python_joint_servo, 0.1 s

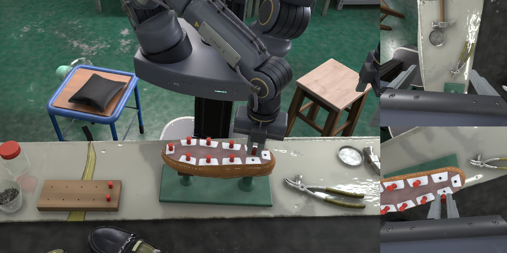R joints -39 64 13 68 -28 66 62, 430 184 190, 0 0 -100, 0 100 0, 11. L joints 22 -2 -15 116 -20 56 -107, 276 433 255, 0 0 -100, 98 19 0, 110. Torso joints 478. Base. Camera 1009 159 886, -66 -15 -74, -23 97 0
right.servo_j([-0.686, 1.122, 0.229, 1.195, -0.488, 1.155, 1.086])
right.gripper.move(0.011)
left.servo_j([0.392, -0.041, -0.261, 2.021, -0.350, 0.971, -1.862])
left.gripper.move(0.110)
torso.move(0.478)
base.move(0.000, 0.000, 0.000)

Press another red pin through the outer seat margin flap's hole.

right.servo_j([-0.688, 1.135, 0.226, 1.199, -0.490, 1.139, 1.091])
right.gripper.move(0.000)
